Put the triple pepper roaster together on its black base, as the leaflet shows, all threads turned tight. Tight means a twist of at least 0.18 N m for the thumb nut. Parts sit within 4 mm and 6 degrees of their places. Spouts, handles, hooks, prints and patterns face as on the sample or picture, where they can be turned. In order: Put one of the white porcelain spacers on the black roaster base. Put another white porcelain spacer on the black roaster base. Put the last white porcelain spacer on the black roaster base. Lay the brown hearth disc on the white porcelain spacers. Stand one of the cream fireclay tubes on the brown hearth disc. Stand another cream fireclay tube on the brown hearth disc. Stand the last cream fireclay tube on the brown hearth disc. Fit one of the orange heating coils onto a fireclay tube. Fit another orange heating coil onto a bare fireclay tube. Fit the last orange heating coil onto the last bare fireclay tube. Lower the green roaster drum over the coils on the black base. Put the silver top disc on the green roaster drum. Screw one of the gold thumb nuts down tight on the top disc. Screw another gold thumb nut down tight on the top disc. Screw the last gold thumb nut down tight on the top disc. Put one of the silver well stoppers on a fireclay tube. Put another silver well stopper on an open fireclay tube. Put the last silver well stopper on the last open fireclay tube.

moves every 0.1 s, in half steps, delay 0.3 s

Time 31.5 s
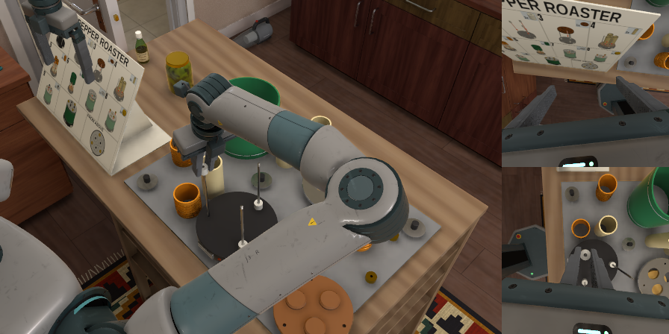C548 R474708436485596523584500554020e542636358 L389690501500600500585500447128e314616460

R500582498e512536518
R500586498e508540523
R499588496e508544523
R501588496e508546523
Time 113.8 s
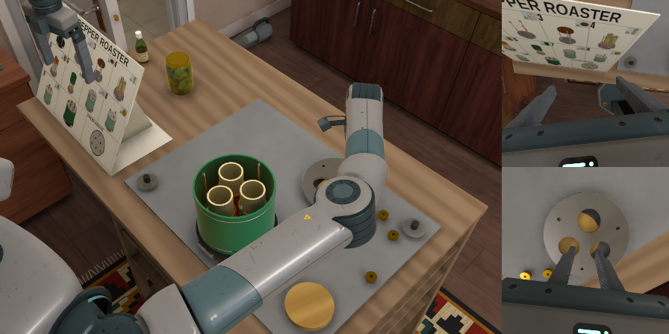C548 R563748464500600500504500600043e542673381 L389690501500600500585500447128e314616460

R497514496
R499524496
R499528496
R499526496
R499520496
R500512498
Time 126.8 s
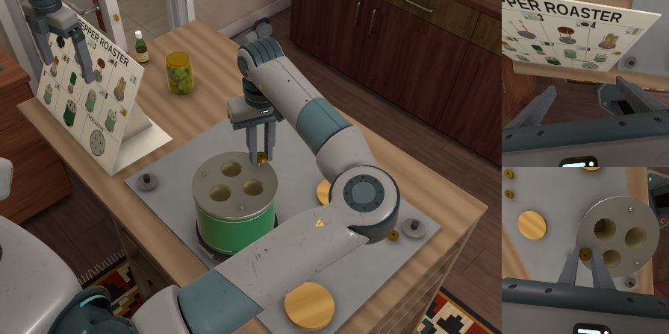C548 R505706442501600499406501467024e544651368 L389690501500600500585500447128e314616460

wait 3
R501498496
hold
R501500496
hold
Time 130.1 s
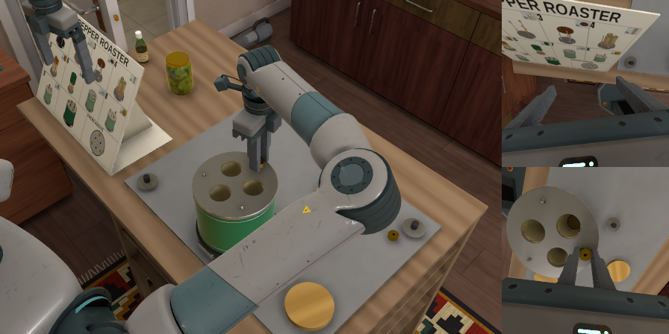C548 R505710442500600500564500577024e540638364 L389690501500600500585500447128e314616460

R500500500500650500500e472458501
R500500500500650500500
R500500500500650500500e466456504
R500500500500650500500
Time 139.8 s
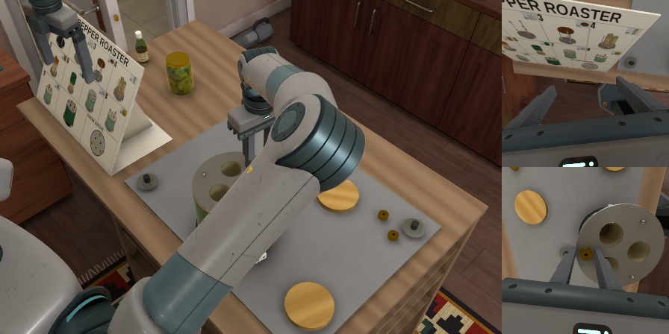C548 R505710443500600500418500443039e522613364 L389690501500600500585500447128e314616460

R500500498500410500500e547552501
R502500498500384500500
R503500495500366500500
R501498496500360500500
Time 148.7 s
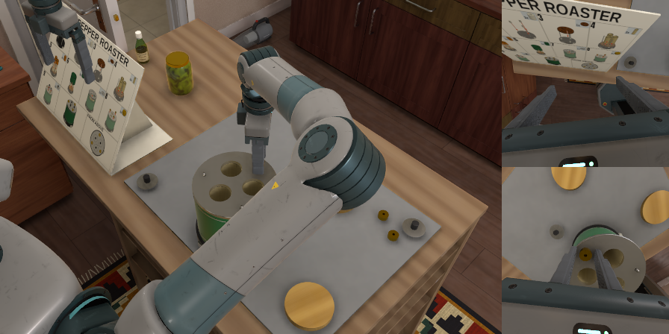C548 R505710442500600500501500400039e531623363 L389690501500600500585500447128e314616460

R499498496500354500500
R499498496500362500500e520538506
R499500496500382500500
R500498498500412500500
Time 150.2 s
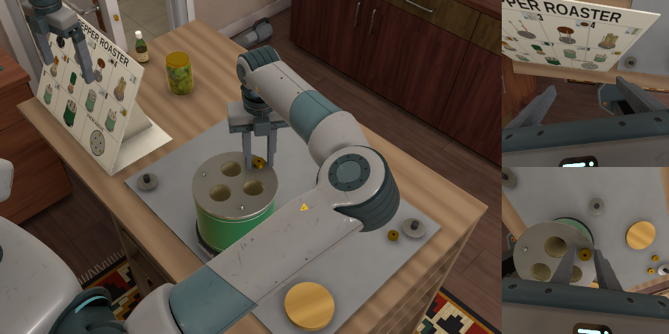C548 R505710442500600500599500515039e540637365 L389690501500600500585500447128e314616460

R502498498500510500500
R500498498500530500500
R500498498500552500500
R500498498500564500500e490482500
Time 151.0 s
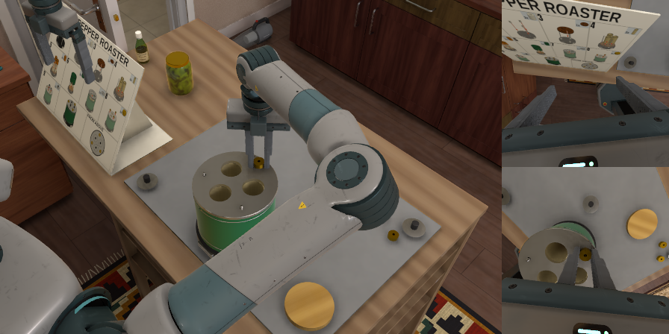C548 R505710442500600500600500490024e539636365 L389690501500600500585500447128e314616460

hold
hold
R500498498500524500500
R500498498500554500500
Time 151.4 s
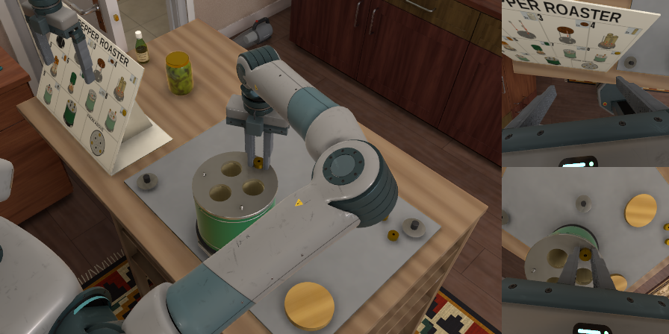C548 R505710442500600500596500473024e538634364 L389690501500600500585500447128e314616460

R500498498502590500500
R500498498502612500500e480468500
R500498498502610500500
R500498498500592500500
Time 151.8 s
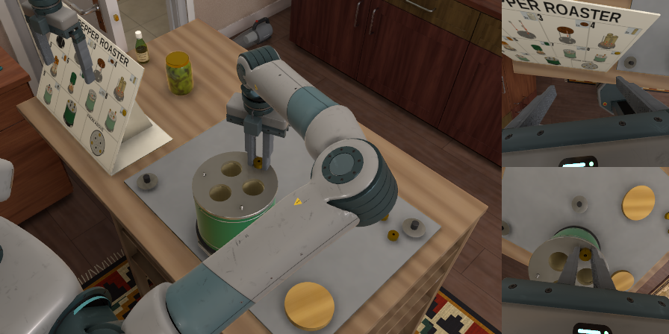C548 R505710442500600500589500455024e537633364 L389690501500600500585500447128e314616460

R500498498500558500500
hold
hold
hold
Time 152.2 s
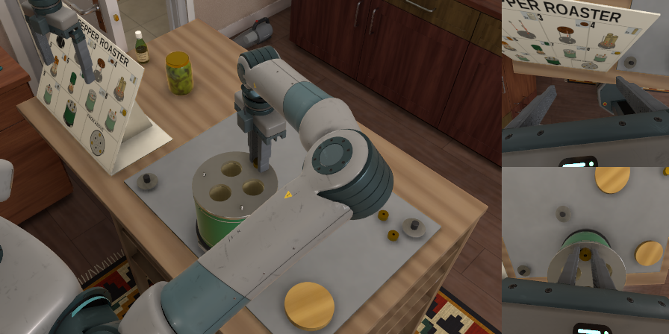C548 R505710442500600500548500412024e534628363 L389690501500600500585500447128e314616460

hold
R500498498500526500500
R500498498500554500500
R500498498500590498500
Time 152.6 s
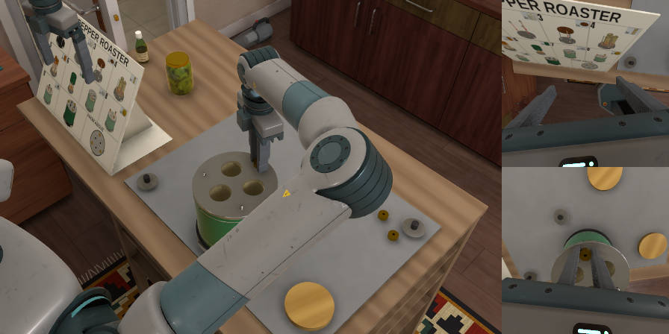C548 R505710442500600500542500409024e534627363 L389690501500600500585500447128e314616460

R500498498500612498500
R500498498500610498500e485482505
R500498498500592498500
R500498498500558498500
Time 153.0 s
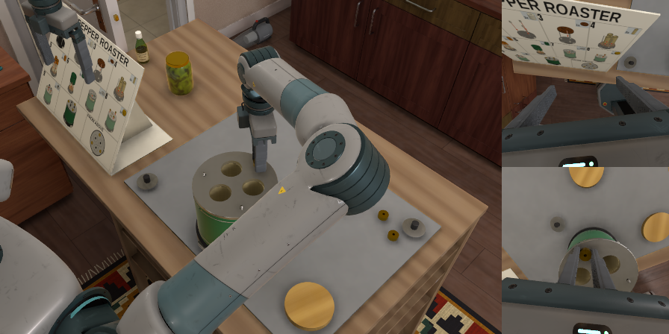C548 R505710442500600500508500400024e532625363 L389690501500600500585500447128e314616460

hold
hold
hold
hold
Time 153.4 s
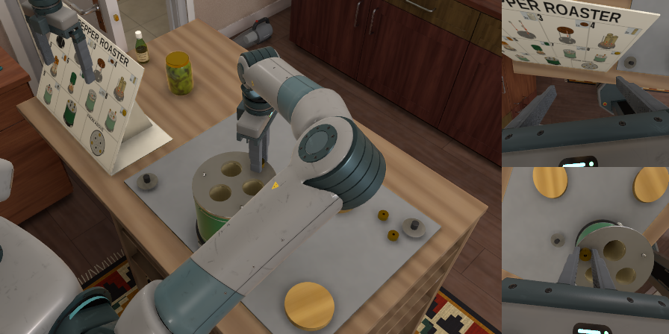C548 R505710442500600500459500409024e530622363 L389690501500600500585500447128e314616460

R500498500500500500515
hold
R500498498
hold
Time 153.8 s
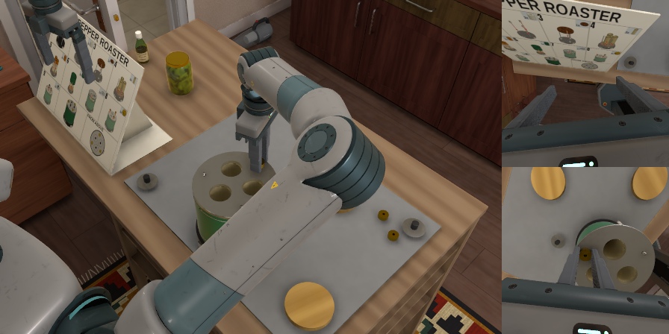C548 R505710442500600500457500410025e530622363 L389690501500600500585500447128e314616460

R499498496500496498500
R499498496500476498500
R499498496500452500500
R500500498500420500500
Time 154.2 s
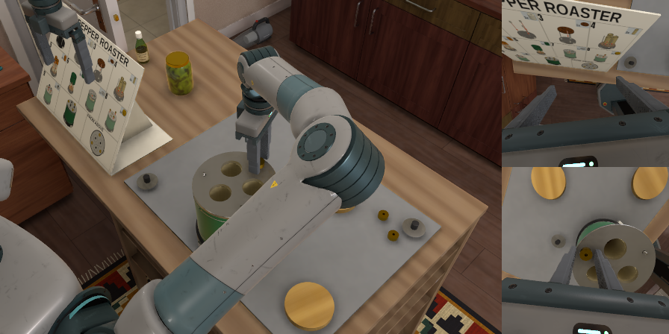C548 R505710443500600500457500410039e530622363 L389690501500600500585500447128e314616460

R502500498500394500500
R502498498500380500500
R501498496500374500500
R499498496500372500500
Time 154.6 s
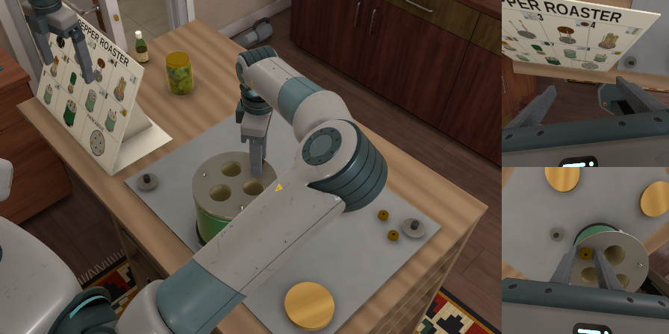C548 R505710443500600500488500401039e531624364 L389690501500600500585500447128e314616460

R499498496500376500500e520536506
R500500498500392500500
R500498498500414500500
R500500498500446500500
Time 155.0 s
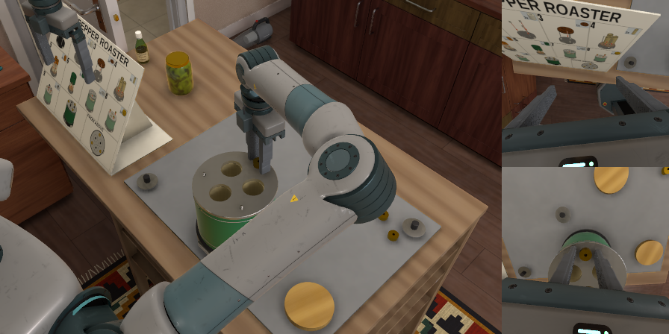C548 R505710442500600500559500419039e536631364 L389690501500600500585500447128e314616460

hold
hold
R500498498500498502500
hold
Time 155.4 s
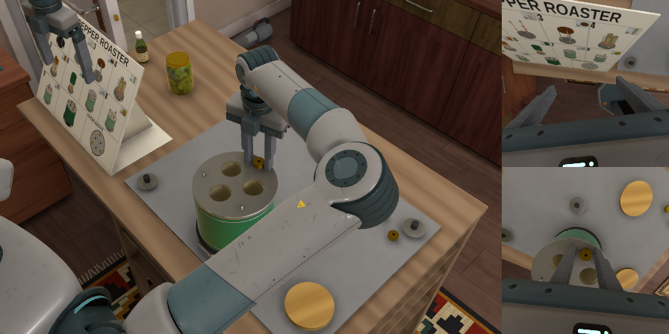C548 R505710443500600500589500453039e539635364 L389690501500600500585500447128e314616460

hold
R499498496500500500500
hold
hold
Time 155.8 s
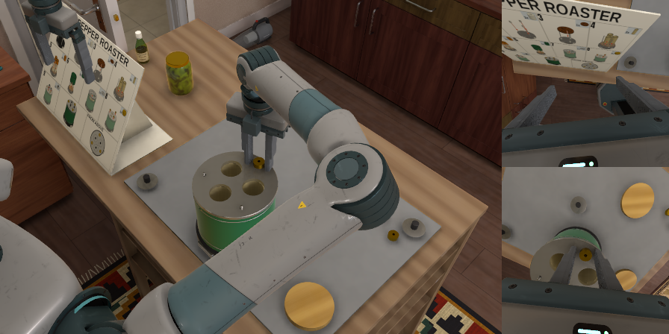C548 R505710443500600500590500457039e539636364 L389690501500600500585500447128e314616460

hold
hold
R499498496500500500481
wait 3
R498498498500510500500
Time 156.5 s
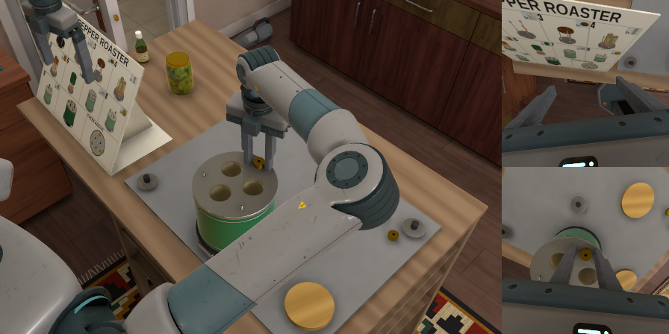C548 R505710442500600500590500457039e539636364 L389690501500600500585500447128e314616460

R500498498500530500500
R500498498500556500500e488484502
R500498498500582500500
R500498498500600500500
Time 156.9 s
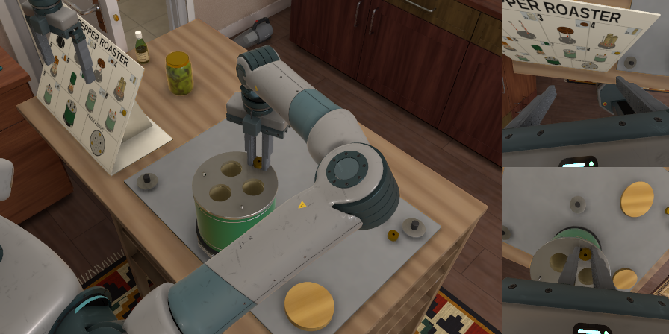C548 R505710442500600500589500454024e539636364 L389690501500600500585500447128e314616460

R500498498500608500500
R500496498500600500500
R500496498500586500500
R500496498500560500500e486480503
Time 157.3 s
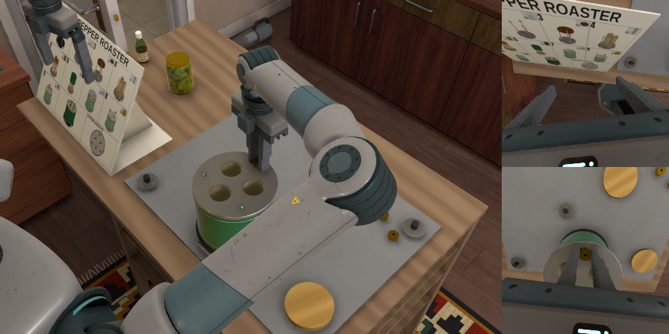C548 R505710442500600500557500418024e537632364 L389690501500600500585500447128e314617460

R500496498500534500500
hold
hold
hold
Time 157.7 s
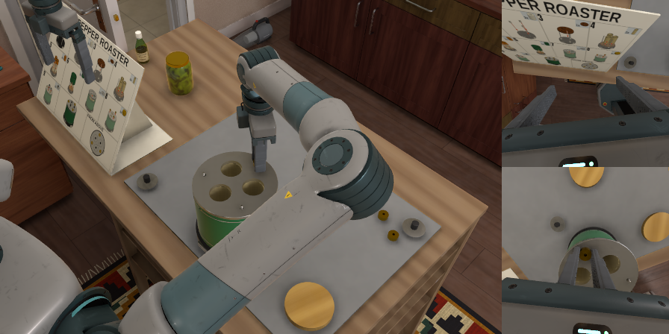C548 R505710442500600500513500401024e534628363 L389690501500600500585500447128e314616460

hold
R500496498500500498515
hold
R500498498
R500500498500500500500
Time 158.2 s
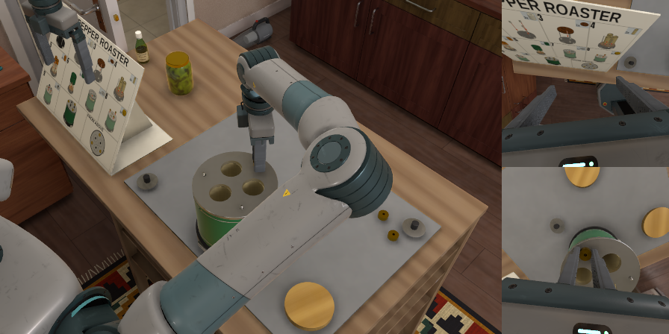C548 R505710442500600500510500401024e534627363 L389690501500600500585500447128e314616460

R499500496500488500500
R499500496500464500500
R501498496500434500500
R500498498500406502500
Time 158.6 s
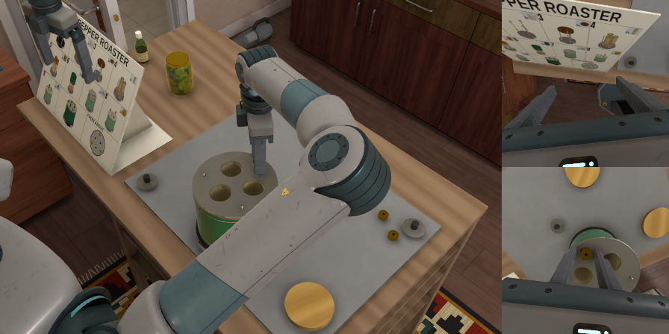C548 R505710443500600500510500400039e533627364 L389690501500600500585500447128e314616460

R500498498500386502500
R502500498500376500500e520536506
R499500496500372500500
R499498496500372500500
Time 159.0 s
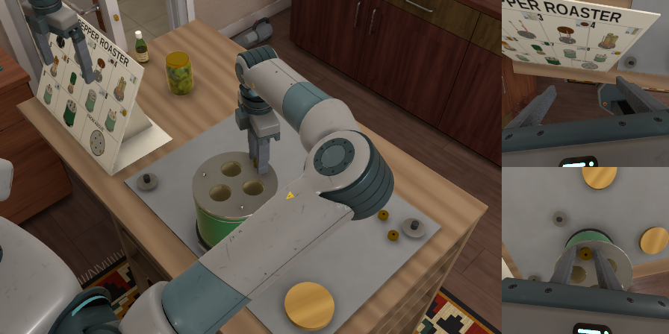C548 R505710442500600500542500409039e535630364 L389690501500600500585500447128e314616460

R499498496500382500500
R502498498500400500500e509526506
R500500498500430500500
R500498498500462500500
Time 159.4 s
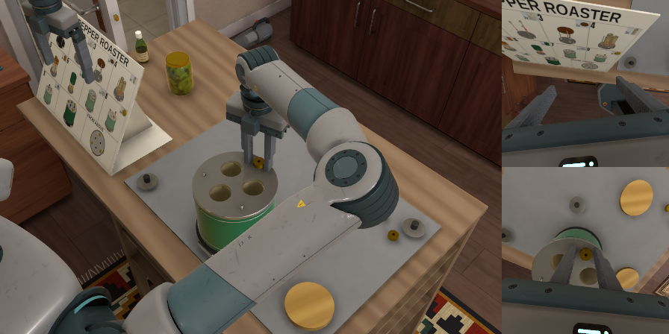C548 R505710442500600500592500462039e539636365 L389690501500600500585500447128e314616460

hold
hold
hold
hold
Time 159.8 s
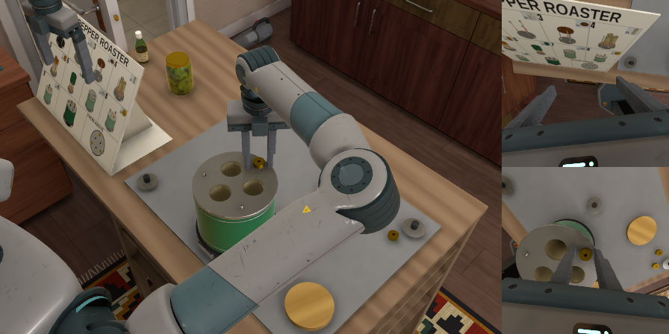C548 R505710442500600500600500508039e540639365 L389690501500600500585500447128e314616460

hold
hold
R500500500
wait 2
R502498498
hold
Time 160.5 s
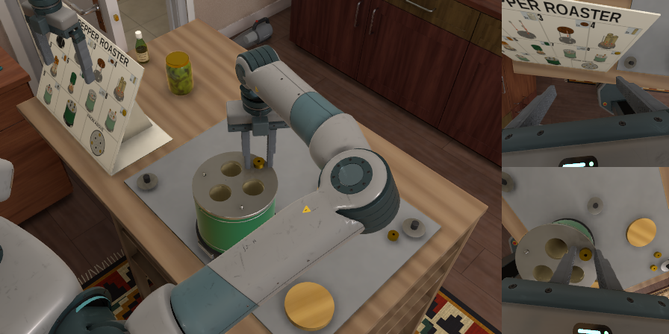C548 R505710443500600500600500510039e540639365 L389690501500600500585500447128e314616460

hold
R499498496500500500481
hold
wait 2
R500498498500512500500
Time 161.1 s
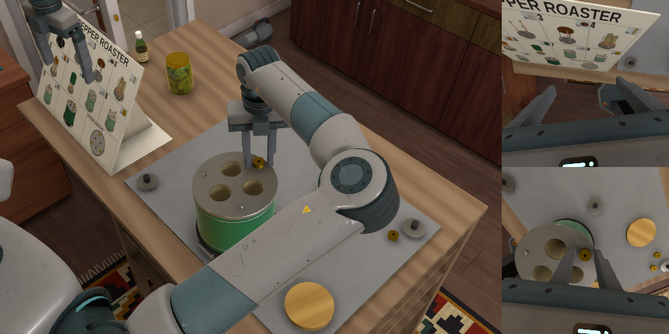C548 R505710443500600500600500510039e540639365 L389690501500600500585500447128e314616460

R501498496500536500500
R501498496500568500500
R501498496500598500500e489476498
R501498496502618500500
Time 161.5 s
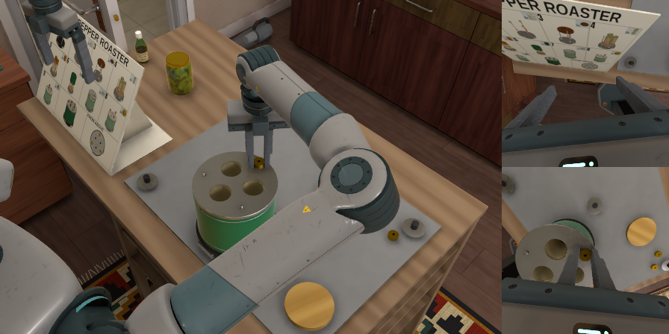C548 R505710443500600500600500506024e540639365 L389690501500600500585500447128e314616460

R499498496502630500500
R499498496500624500500
R499498496500606500500e482470499
R499498496500578500500
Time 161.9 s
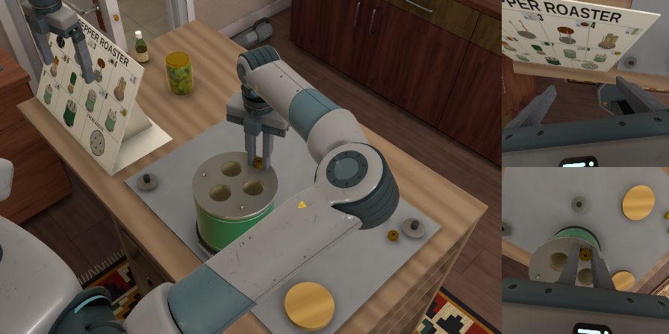C548 R505710443500600500592500460024e539636364 L389690501500600500585500447128e314616460

R500498498500546498500
hold
R500498498500510500500
hold
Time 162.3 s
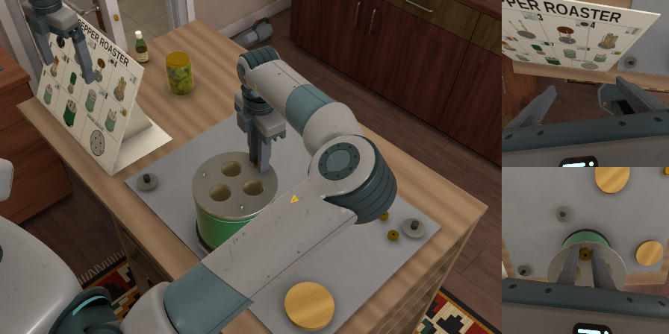C548 R505710442500600500549500413026e536631364 L389690501500600500585500447128e314616460

hold
R500498498500506500516
hold
hold
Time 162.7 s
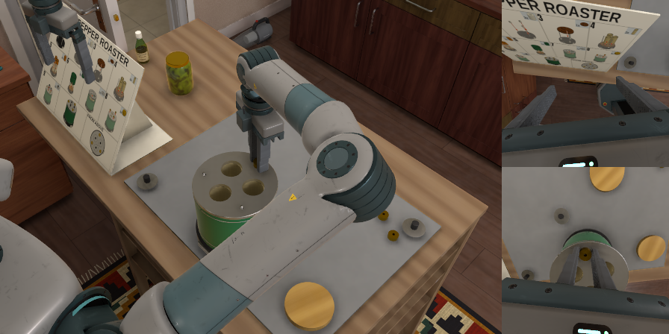C548 R505710442500600500545500411026e536630364 L389690501500600500585500447128e314616460

hold
R502490498
R502476498
R509464496500494500500
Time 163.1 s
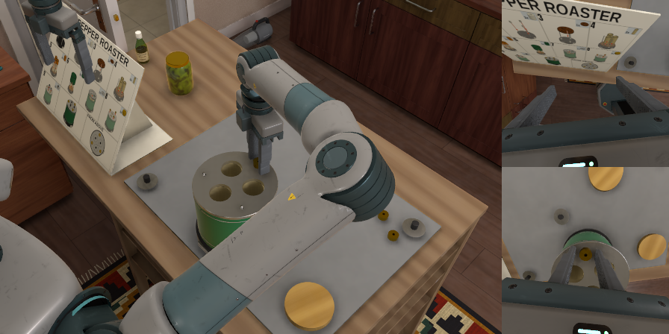C548 R505710442500600500543500410042e536630364 L389690501500600500585500447128e314616460

R526458497500488500500
R554470496500472500500
R589490495500454500500
R617514496500434500500
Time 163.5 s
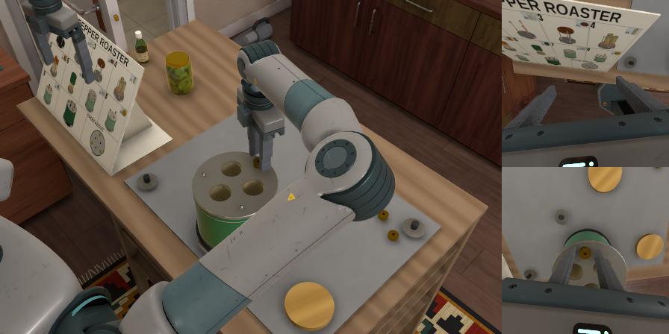C548 R506706442500600500544500410042e535629363 L389690501500600500585500447128e314616460

R637534494500418500500
R642546495500408500500
R641550493500402500500e536566487
R637552494502400500500
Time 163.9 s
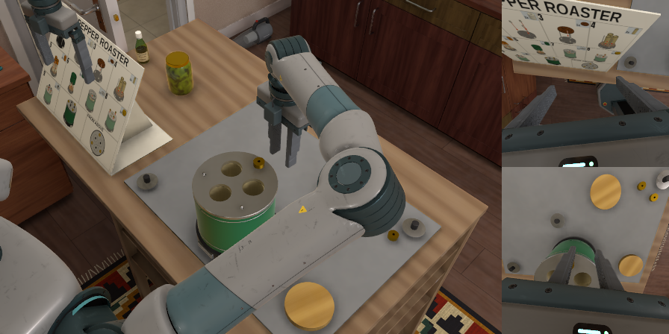C548 R518704442500600500564500423042e540633360 L389690501500600500585500447128e314616460

R637552494502400500500
R635558494502402498500
R633568495502406498500
R629580495500412498500
